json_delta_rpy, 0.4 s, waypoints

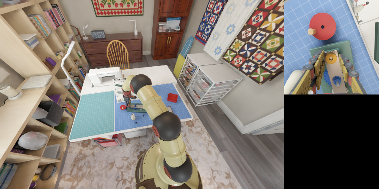R 678 145 74, 0 0 -100, 86 -50 0, 35. Camera 54 172 988, 61 -18 -77, -28 -96 0

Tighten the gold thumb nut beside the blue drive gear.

{"arm": {"position": {"x": -0.2, "y": 1.0, "z": 0.1}, "rotation": {"roll": 0.0, "pitch": 0.2, "yaw": 57.5}}}
